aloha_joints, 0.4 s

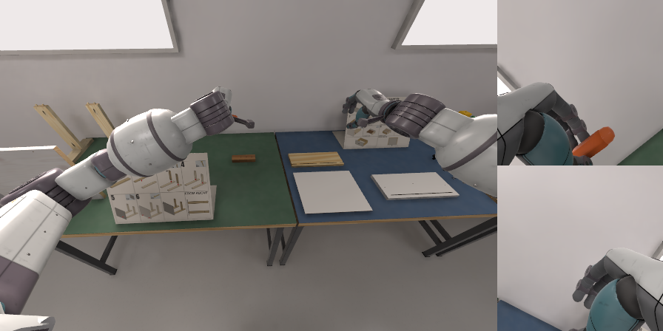R joints 63 70 -54 118 25 -50 62, 739 -357 1180, 52 0 -85, 85 0 52, 41, tips 21 27 153, 33 88 154, 9 89 154. L joints 67 39 -58 122 5 -90 58, 725 124 1185, 51 19 -84, -86 0 -52, 18, tips 22 -37 153, 33 -75 154, 9 -76 154. Torso joints 554. Base. Head 2 46. Camera 129 3 1535, 69 3 -72, 4 -100 0
[1.170, 0.683, -1.010, 2.130, 0.093, -1.576, 1.012, 0.15, 0.022, -0.037, 0.153, 0.033, -0.075, 0.154, 0.009, -0.076, 0.154, 1.097, 1.229, -0.934, 2.054, 0.432, -0.873, 1.073, 0.34, 0.021, 0.027, 0.153, 0.033, 0.088, 0.154, 0.009, 0.089, 0.154, 0.554, 0.000, 0.000, 0.000, 0.036, 0.802]

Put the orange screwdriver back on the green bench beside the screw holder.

[1.170, 0.684, -1.009, 2.133, 0.093, -1.577, 1.013, 0.02, 0.024, -0.056, 0.147, 0.032, -0.065, 0.151, 0.008, -0.067, 0.150, 1.096, 1.231, -0.934, 2.057, 0.430, -0.874, 1.075, 0.34, 0.021, 0.027, 0.153, 0.034, 0.089, 0.154, 0.009, 0.089, 0.154, 0.554, 0.021, -0.051, 0.012, 0.037, 0.802]
